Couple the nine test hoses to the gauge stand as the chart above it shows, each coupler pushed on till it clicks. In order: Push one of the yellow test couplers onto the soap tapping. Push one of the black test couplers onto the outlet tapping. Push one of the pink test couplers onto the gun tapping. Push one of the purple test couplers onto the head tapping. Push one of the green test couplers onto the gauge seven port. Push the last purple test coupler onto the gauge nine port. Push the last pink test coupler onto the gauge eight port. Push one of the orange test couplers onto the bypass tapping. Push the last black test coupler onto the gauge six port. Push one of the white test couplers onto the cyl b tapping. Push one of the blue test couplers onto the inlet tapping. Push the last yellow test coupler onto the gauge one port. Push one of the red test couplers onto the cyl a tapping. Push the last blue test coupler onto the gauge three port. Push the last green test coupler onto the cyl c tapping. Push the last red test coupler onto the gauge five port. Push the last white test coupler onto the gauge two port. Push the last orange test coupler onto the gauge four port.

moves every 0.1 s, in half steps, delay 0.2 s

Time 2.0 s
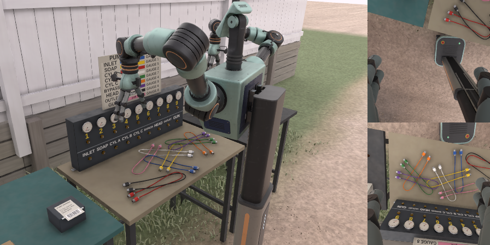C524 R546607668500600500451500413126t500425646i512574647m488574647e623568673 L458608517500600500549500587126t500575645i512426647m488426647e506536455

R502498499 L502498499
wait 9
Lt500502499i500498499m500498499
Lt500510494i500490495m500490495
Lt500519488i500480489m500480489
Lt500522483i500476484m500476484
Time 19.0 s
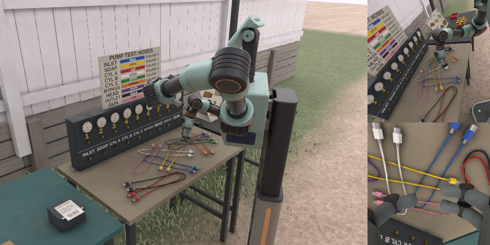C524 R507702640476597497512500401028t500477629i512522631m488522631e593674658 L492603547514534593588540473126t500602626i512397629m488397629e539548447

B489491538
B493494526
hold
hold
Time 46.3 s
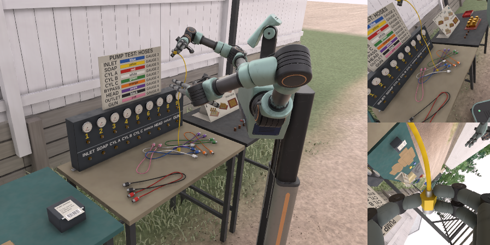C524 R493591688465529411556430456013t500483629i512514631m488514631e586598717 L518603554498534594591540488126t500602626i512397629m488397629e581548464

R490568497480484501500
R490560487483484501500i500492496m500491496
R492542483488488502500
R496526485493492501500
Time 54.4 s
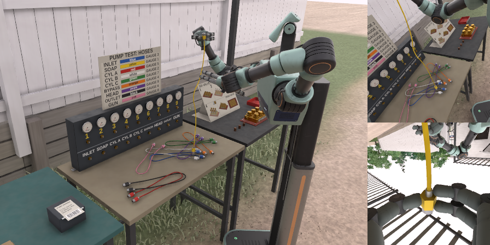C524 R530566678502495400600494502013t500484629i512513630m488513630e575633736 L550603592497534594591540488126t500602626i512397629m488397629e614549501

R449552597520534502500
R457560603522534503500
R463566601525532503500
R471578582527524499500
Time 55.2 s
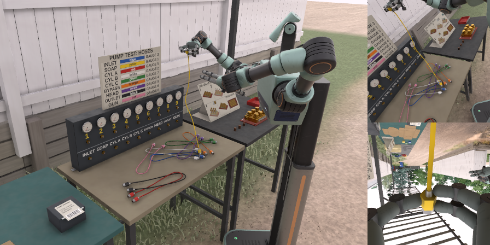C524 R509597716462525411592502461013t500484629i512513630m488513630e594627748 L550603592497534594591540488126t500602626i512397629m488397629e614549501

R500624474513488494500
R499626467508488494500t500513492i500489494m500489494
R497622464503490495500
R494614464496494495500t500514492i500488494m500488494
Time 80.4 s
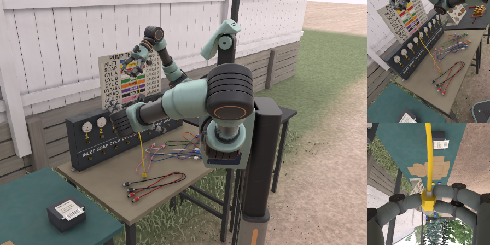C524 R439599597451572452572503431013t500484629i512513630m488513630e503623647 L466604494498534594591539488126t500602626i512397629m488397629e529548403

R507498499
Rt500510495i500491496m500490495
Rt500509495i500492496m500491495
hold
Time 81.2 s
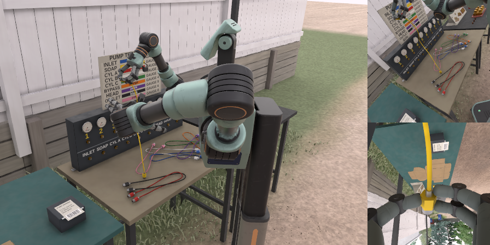C524 R435605595452574452570499428013t500483629i512513631m488513630e499629644 L466603494498534594591539487126t500602626i512397629m488397629e530549403

R437602456481526479500t500511494i500491495m500490494
R438600457480528478500t500513493i500490495m500489494
R440604456480530475500t500514492i500488494m500488493
R440602466482534471500
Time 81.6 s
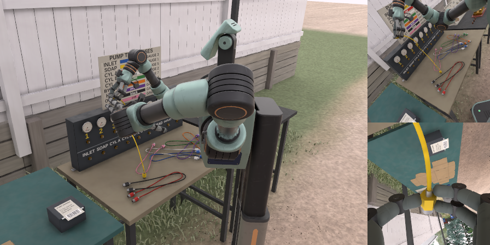C524 R420629585456574449553476419013t500483629i512513631m488513630e492649628 L466603494498534594591539487126t500602626i512397629m488397629e530549403

R439602477484538470500
R435606493489544473500
R436608510494548477500
R444606532499550480500
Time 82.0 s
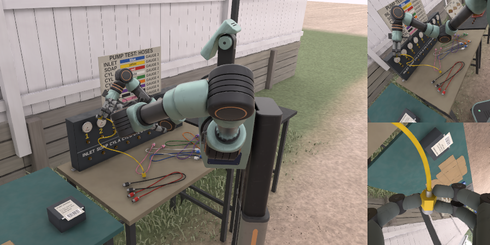C524 R409648579458576450527459413013t500484629i512513630m488513630e489659615 L466603494498534594591540487126t500602626i512397629m488397629e530549403

R456606550504548486500
R476602563511544488500
R493604572516542488500
R506600575518540488500
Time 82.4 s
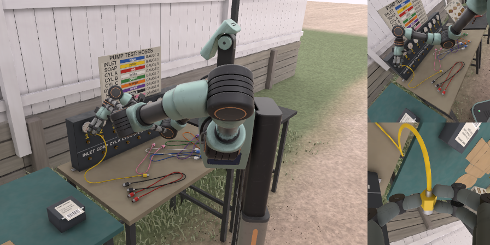C524 R397672587455582466490457410013t500484629i512513630m488513630e491665606 L466603494498534594591539488126t500602626i512397629m488397629e530549403

R514600576520536487500
R522598572520532489500
R528598570520530489500
R551588561519524482500
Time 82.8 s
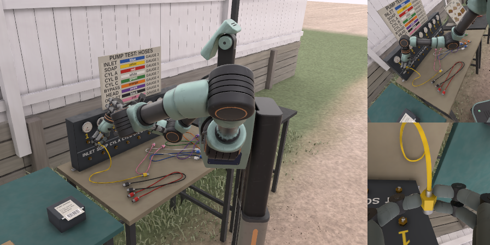C524 R398695603457590489462471412013t500484629i512513630m488513630e497670605 L466603494498534594591540488126t500602626i512397629m488397629e530549403

R579574547519518472500
R580568543517516474500t500513492i500489494
R567572549517516479500t500510495i500492496m500491495
R515560557513512490500
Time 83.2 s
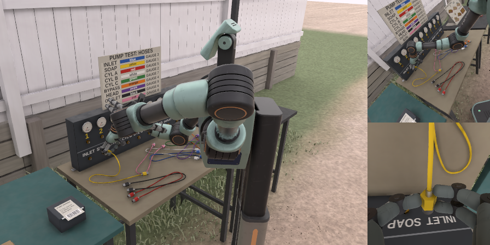C524 R411714615472596508445491417013t500484629i512513630m488513630e504674605 L466603494498534594591540487126t500602626i512397629m488397629e530549403

R461546564507506499500
R441530557504502502500t500511493i500491495
R450518543t500513493i500490495m500489494
R472506522t500514491i500489494m500488493
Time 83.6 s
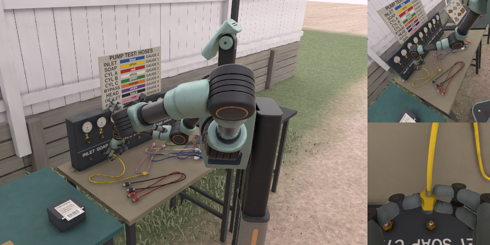C524 R411726628478596517439500421013t500483629i512513631m488513630e504674606 L467603494498534594591540488126t500602626i512397629m488397629e530549403

hold
Rt500513492
Rt500509495i500492496m500491496
hold
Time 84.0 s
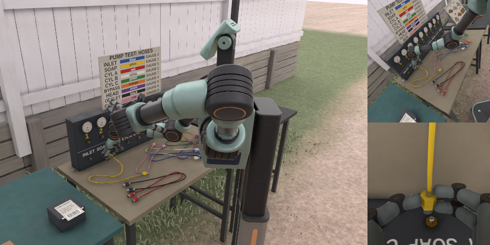C524 R406728632478596517439500421013t500484629i512513630m488513630e497670606 L466603494498534594591539487126t500602626i512397629m488397629e530549403

hold
R497500500
R497500500
hold
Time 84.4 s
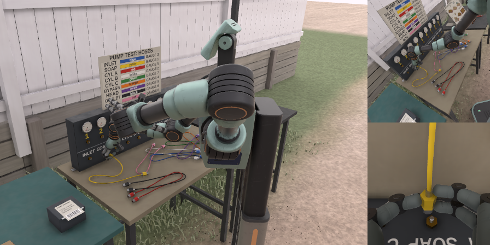C524 R406728632478596517439500421013t500483629i512513630m488513630e497670606 L466603494498534594591540487126t500602626i512397629m488397629e530549403

hold
R503498500
hold
R498498501
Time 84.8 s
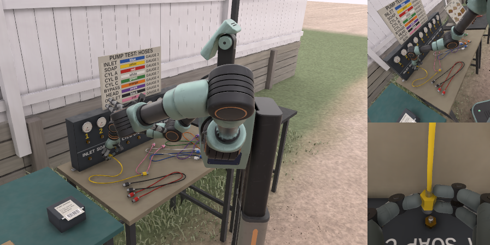C524 R405728632478596517439500421013t500483629i512513630m488513630e496669606 L466603494498534594591540487126t500602626i512397629m488397629e530549403

R488498507502496503500
R479500512503494508500
R478500515502494506500
R484498512502496503500
R490498510
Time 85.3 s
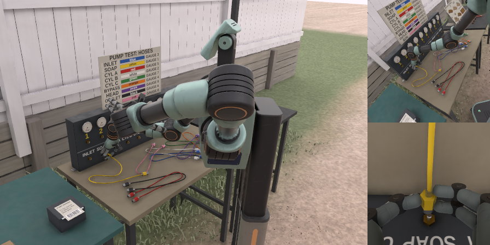C524 R402728634475595518441500420013t500483629i512513630m488513630e495668606 L466603494498534594591540488126t500602626i512397629m488397629e530549403

R491498507
R490496510
R490498510t500511494m500491495
R487498513t500512493i500490495m500490494
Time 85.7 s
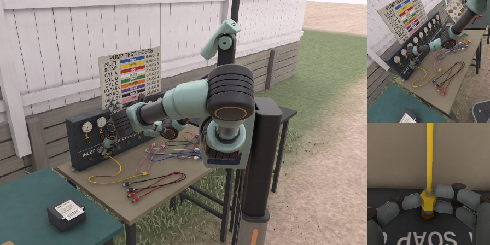C524 R399728636474595518442500419013t500483629i512513631m488513630e492666606 L466603494498534594591540488126t500602626i512397629m488397629e530549403

R487498516t500513492i500489494m500489494
R484498518t500514492i500488494m500488494
R484496518
R487498513
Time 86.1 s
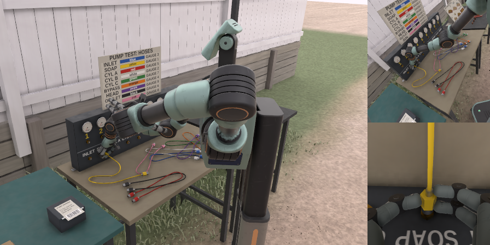C524 R398729637474595518442500418013t500483629i512513630m488513630e489664606 L467603493498534594591540488126t500602626i512397629m488397629e530549403

hold
R493498508
R500498503
R504498499
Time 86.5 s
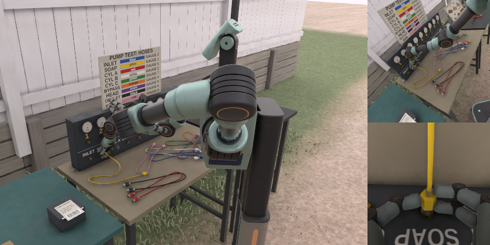C524 R397729637474595519442500419013t500484629i512513630m488513630e488663606 L467603493498534594591540488126t500602626i512397629m488397629e529548403

R508498497
R508498497
hold
Rt500512493i500490495m500489495
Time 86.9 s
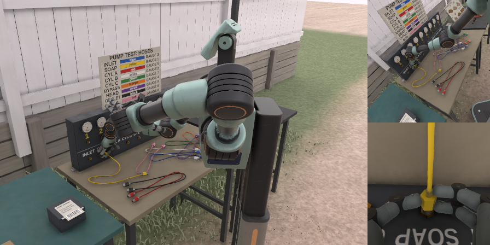C524 R398728637473595519442500418013t500484629i512513630m488513630e490665606 L466603494498534594591539487126t500602626i512397629m488397629e529549403

Rt500514492i500489494m500488494
R504496499m500488493
hold
hold
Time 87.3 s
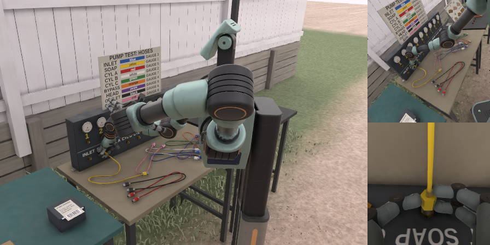C524 R398728637474595519442500418012t500484629i512513630m488513630e490665606 L466603494498534594591540487126t500602626i512397629m488397629e530549403

hold
Rt500511493i500491495m500490494
Rt500504497i500496498m500496498
Rt500499500i500501500m500501500
Rt500498500i500502500m500502500
Rt500497500i500503500m500503500
R502498499t500496500i500504500m500504500
Rt500495500i500507500m500508500
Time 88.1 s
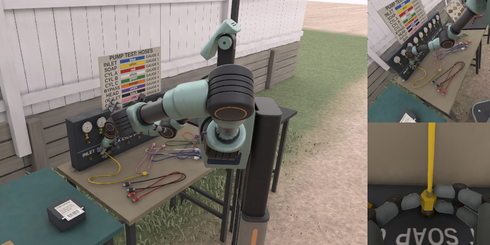C524 R398728637474595519442500418017t500481629i512515631m488515631e490665606 L466603494498534594591540487126t500602626i512397629m488397629e530549403

Rt500497500m500506500
hold
R503498500m500501500
hold
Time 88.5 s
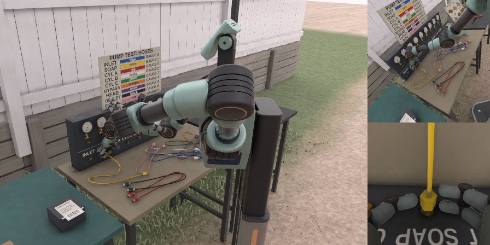C524 R398728637474595519442500419027t500477629i512521631m488522631e490665606 L466603494498534594591540487126t500602626i512397629m488397629e530549403

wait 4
R504496502
hold
hold
hold
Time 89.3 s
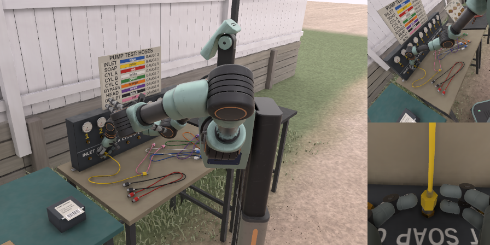C524 R398728637474595519442500419028t500477629i512522631m488522631e490665606 L466603494498534594591540487126t500602626i512397629m488397629e530549403

R514488489
R525476477
R540456460500494500500
R550444445497486500500
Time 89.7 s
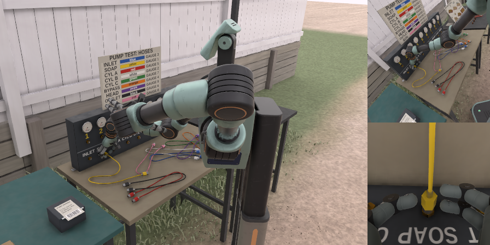C524 R400727636474595519442500419028t500477629i512522631m488522631e492666606 L466603494498534594591539487126t500602626i512397629m488397629e530549403

R559456423496476498500
R561478406496464498500
R560500396495456497500
R562512395493450495500
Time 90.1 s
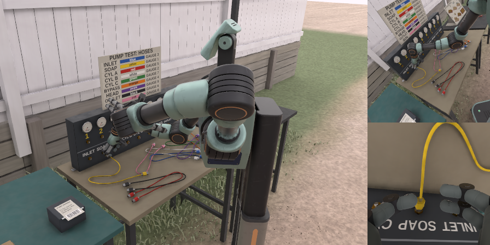C524 R410718622472595514453499412028t500477629i512522631m488522631e504673607 L466603494498534594591540487126t500602626i512397629m488397629e530549403

R562520395493446495500
R563522396493446495500
R560522399493450495500
R560522399496452495500
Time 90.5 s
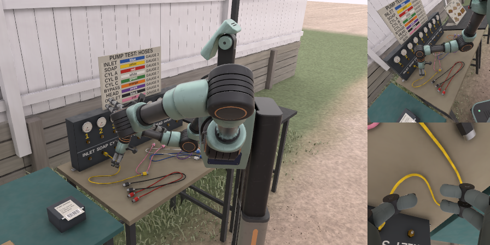C524 R423721600472596500489497401028t500477629i512522631m488522631e516681600 L466603494498534594591539487126t500602626i512397629m488397629e530549403

R558520406498460497500
R551518416498470497500
R537514437498480497500
R528510458499488498500
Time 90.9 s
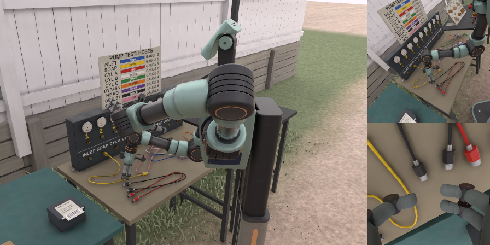C524 R435725579476597489520494402028t500477629i512522631m488522631e526686587 L466603494498534594591540487126t500602626i512397629m488397629e530549403

R513504482
hold
hold
hold
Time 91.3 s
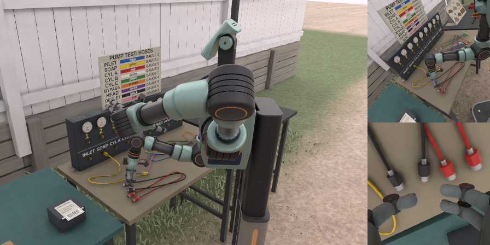C524 R440727570478597487528493404028t500477629i512522631m488522631e531687577 L466603494498534594591540487126t500602626i512397629m488397629e530549403

R503498500
R503498500
R499500498
R492504499500500497500
R480510498500502497500
